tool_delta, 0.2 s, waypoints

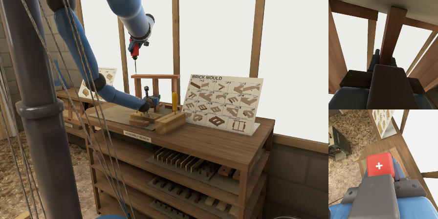R -199 29 1420, -50 69 53, 72 -1 69, 46. L -61 347 1403, 32 0 95, -95 0 32, 22. Base. Camera 455, -1 30 95, 100 3 0

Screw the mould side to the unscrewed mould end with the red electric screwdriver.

R483500518499497502490 L502500503499501500478 B500500500
